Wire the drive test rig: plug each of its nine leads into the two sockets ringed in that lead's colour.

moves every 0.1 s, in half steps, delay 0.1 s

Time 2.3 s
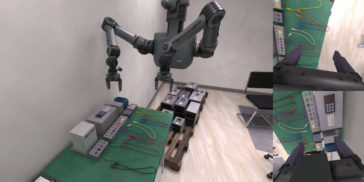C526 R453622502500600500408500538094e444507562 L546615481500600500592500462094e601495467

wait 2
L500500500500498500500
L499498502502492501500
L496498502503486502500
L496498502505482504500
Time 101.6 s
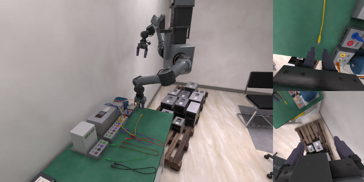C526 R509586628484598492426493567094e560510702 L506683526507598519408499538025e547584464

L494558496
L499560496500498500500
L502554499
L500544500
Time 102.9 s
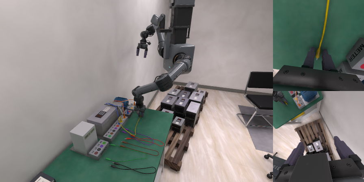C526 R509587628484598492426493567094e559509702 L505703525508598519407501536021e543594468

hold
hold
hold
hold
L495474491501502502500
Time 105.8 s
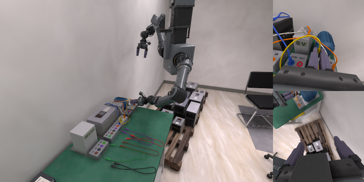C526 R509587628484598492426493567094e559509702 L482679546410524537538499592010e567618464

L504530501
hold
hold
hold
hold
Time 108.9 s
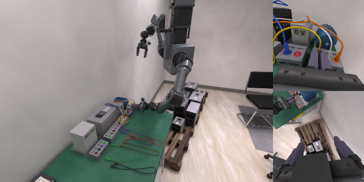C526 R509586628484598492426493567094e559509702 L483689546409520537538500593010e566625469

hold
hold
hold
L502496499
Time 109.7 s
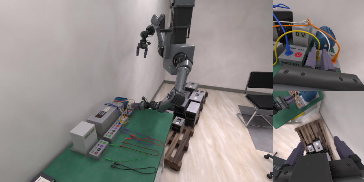C526 R509586628484598492426493567094e559509703 L487682544410522537536494593019e571619463

L536428466554484466500
L529448458562480459500
L521466441562476454500
L518480427561474452500
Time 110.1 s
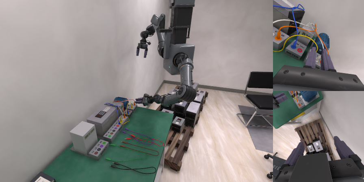C526 R509586628484598492426493567094e559509703 L494668536412532536516449584023e585603453

L516490415559470451500
L517494411557466452500
L516498409555464452500
L515500405553462451500
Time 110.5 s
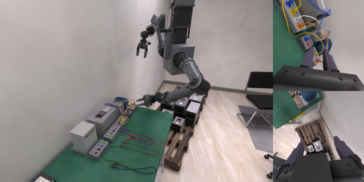C526 R509586628484598492426493567094e559509703 L498666518419548533474419553030e600587450

L517502405551458452500
L518504402551454452500
L518506402547450453500
L518504402545448454500e529484504
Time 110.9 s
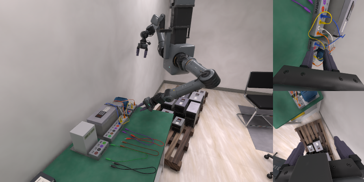C526 R509586628484598492426493567094e559509703 L502666496428564529435424507030e610579450

L518504404543446455500e520492503
L518504404539444454500e507498502
L517504405534442454500
L517506407530440455500
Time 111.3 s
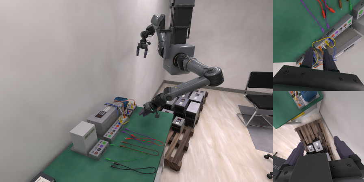C526 R509586628483598492426493567094e560509702 L506667475442578524422455456030e613578451

L518506408524436455500
L517506413520436455500
L514506422512442455500
L512508438504452458500
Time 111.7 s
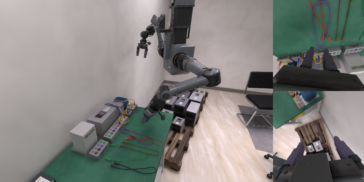C526 R509586628484598492426493567094e560509702 L509668457458589517440486421030e608579450

L507508459498468465500
L503510480494484472500
L501508491495494485500
hold
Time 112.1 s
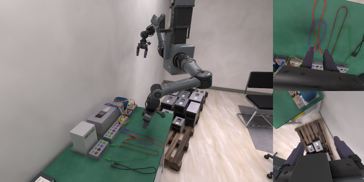C526 R509586628483598492426493567094e560509702 L511669447481598509461500408030e595582449

L502502499499500498500
hold
hold
hold
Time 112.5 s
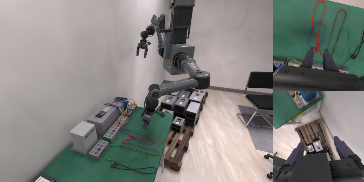C526 R509586628484598492426493567094e560509702 L512670447482598508461500408030e594583449

B507503500
B519508500
B532513500
B543517501
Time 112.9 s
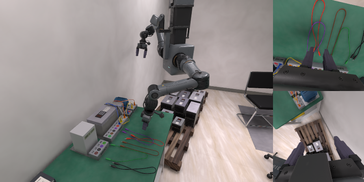C526 R504587626484598492426493567094e553509698 L507670444482598508461500408030e588583445

B550520501
B555522501
B556523500
B552521500
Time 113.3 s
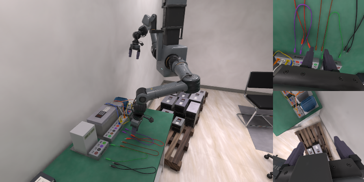C526 R486587614484598492426493567094e537509688 L490670433482598508461500408030e572583435

B546518500
B536515501
B525510501
B512505500
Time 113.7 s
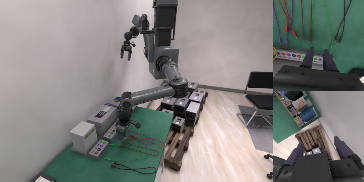C526 R466586601483598492426493567094e515509675 L469669420482598508462500408030e551583422

hold
hold
hold
hold
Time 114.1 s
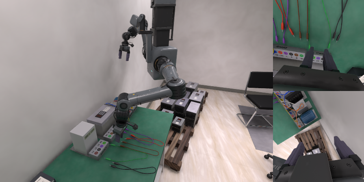C526 R465587601484598492426493567094e515509675 L468670419482598508462500408030e551583422

hold
hold
L478502487500498500495
L454506472500496500500
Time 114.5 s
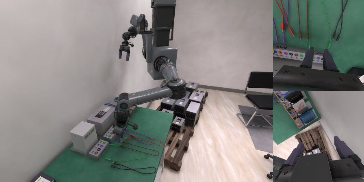C526 R465586601484598492426493567094e515509675 L468670419482598508462500408030e551583422

L434520464501494502500
L428540460501492502500
L443560465
L462570476498496501500
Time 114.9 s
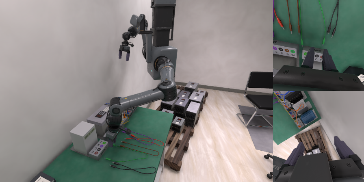C526 R465586600484598492426493567094e515509675 L454676411481598508466501406025e533589424

L481564488
L494548496
L499526498
hold
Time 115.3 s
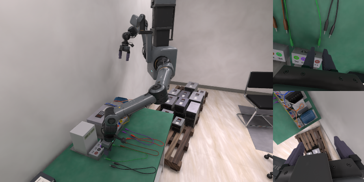C526 R465586600484598492426493567094e515509675 L450688409481598507467500406025e528593426

hold
hold
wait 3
L502500499
hold
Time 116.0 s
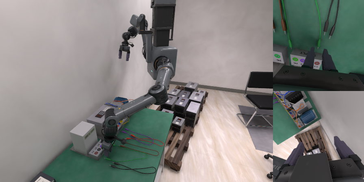C526 R465586600484598492426493567094e515509675 L450688408481598507467500406025e528593426

hold
hold
L500512500500498500500
L500526500500496500500
L500540500500494500500
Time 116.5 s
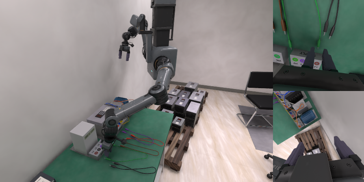C526 R465586600484598492426493567094e515509675 L450689408481598507468500405025e528594426

L498546501
L499544503
L500538500
L500530500
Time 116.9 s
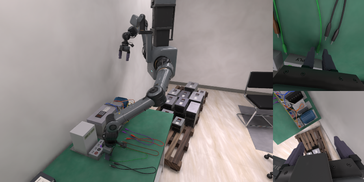C526 R465586600484598492426493567094e515509675 L450700409481598506470500405025e525599428

L500520500
L500510500
hold
L500500500
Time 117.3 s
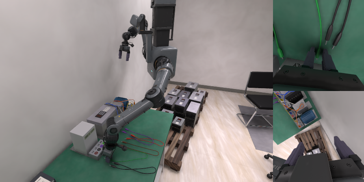C526 R465586600484598492426493567094e515509675 L450703408480598506470500405025e524600429

L500500500500500500475
hold
hold
hold
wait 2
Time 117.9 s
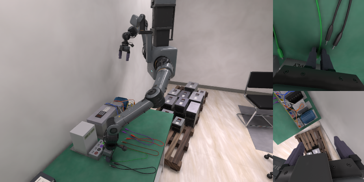C526 R465586600484598492426493567094e515509675 L450703409480598506470500405011e524600429

hold
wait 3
L504472501498500501500
L511442500496502499500e532462482
L518412498487508500500e549448476
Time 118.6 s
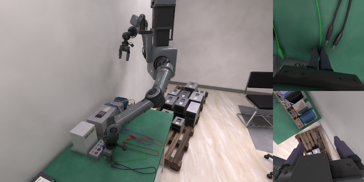C526 R465586601484598492426493567094e515509675 L450701409480598506470499405010e526599428

L520394497479514501500e560446477
L522382496470520500500
L524376496463526498500
L522384503457540498500
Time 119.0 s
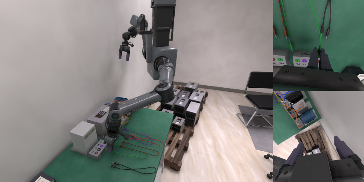C526 R465587600484598492426493567094e515510675 L455675408479597489459481411010e541585422

L519398510453554500500
L513428519457564498500
L509456526462570495500
L505476532464574494500
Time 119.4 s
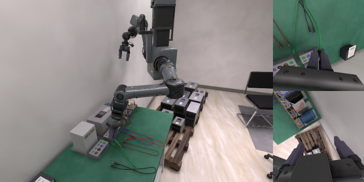C526 R465586600484598492426493567094e515510675 L459656411470590469427457446010e552581422

L501490533464574494500
L500500536464574494500
L499506539464574494500
L498510541463574496500
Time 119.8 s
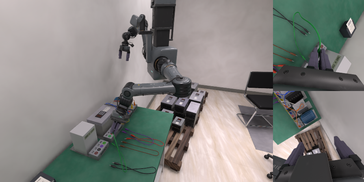C526 R465586600484598492426493567094e515510675 L459654419456583465411455506010e561580422

L495514540461574499500
L490516538462574501500
L483518536463572503500
L478520533463574509500
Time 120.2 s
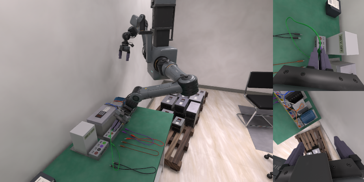C526 R465586600484598492426493567094e515510675 L458657427439574472430466563010e568578423

L473524531465574515500
L462528524468572524500
L451532518474572535500
L444540509479568543500
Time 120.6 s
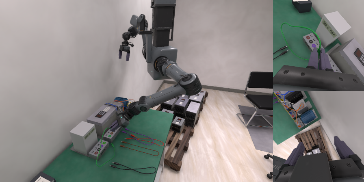C526 R465587600484598492426493567094e515510675 L452662433423562490471480594010e569578423

L442548504483562548500
L448560504486552550500e396580501
L459568504488538545500
L474560505491522529500
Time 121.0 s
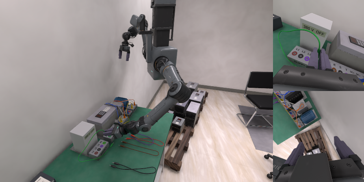C526 R465586600483598492426493567094e515509675 L440673434409534523521492597010e553591422

L491550503496510512500
L497528499
hold
hold
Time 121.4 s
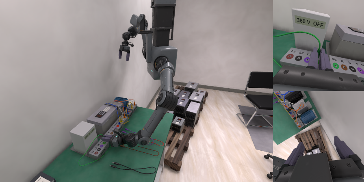C526 R465587600484598492426493567094e515509675 L437683435408522532533500595010e541604426

L500500500500500500500
hold
hold
L500504500
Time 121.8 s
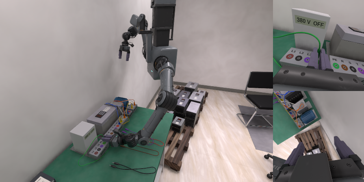C526 R465586600484598492426493567094e515509675 L437683435408522532532500595010e541604426

L502510499
L502514499
L501516502
L503514501
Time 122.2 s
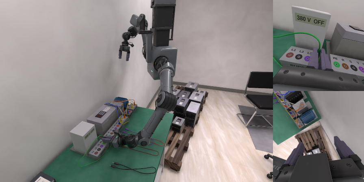C526 R465586600484598492426493567094e515509675 L437685435408522532532500595010e540606427

L508516504500500500500
hold
hold
L506506504
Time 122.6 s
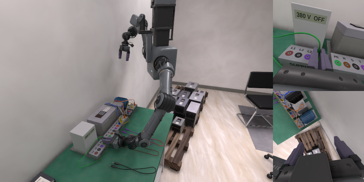C526 R464586600483598492426493567094e515509675 L437687435407521531532501595010e539608428

hold
hold
L505514502
L503522503
L503526503501500496500
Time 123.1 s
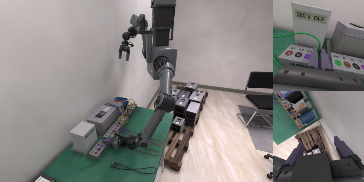C526 R465586600484598492426493567094e515509675 L437688435407521531532500595010e539610428

L506524504500500494500
L506526504
L506526504498498494500
L506520504499498496500
